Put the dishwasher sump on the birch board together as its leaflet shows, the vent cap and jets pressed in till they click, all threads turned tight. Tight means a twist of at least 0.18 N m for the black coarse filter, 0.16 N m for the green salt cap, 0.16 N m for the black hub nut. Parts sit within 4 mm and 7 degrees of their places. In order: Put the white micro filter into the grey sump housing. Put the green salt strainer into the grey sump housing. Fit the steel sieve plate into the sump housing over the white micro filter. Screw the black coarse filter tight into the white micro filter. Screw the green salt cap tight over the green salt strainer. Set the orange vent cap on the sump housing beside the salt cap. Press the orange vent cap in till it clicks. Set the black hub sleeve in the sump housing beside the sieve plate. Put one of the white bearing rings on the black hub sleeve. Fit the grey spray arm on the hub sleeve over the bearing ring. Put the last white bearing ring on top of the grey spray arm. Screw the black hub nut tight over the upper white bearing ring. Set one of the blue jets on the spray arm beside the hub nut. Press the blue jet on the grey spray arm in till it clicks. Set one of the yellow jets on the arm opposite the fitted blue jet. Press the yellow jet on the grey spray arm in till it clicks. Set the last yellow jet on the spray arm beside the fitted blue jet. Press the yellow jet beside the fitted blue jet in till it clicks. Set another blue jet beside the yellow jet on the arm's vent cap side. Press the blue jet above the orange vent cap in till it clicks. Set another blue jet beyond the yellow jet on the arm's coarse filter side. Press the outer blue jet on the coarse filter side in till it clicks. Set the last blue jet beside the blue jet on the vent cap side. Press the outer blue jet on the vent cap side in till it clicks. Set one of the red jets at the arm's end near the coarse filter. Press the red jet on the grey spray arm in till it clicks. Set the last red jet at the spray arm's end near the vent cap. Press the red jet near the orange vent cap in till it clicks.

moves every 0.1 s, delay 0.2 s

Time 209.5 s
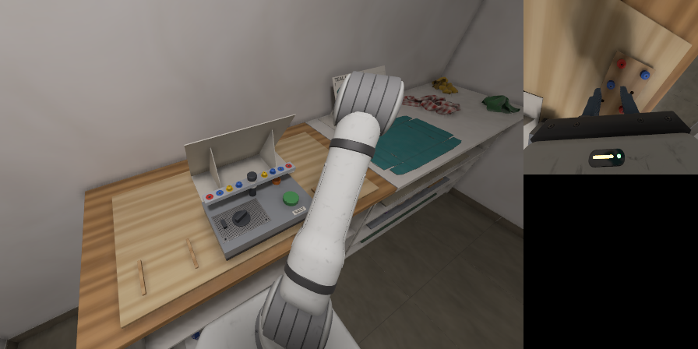C544 R579651408499600500586500448034e545542338

hold
hold
R500509500501500499500
R500518500
R500521500
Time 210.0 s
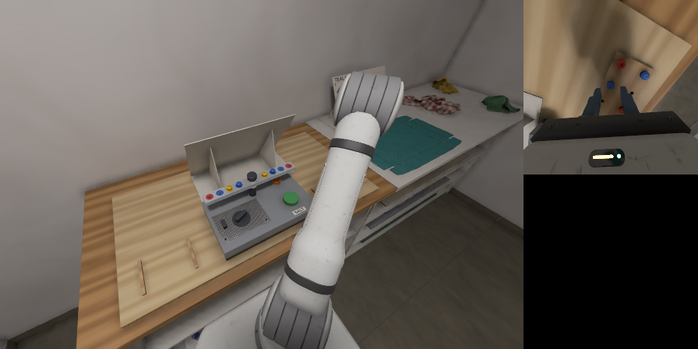C544 R579651408500600500586500448034e545542338

R500517500500500500474
R500510499
R500504500
R500501500
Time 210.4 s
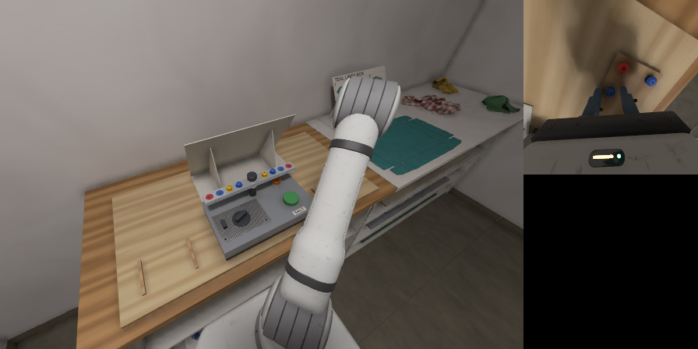C544 R579659408500600501586500448027e546545341

hold
hold
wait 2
R499488499
R496475498
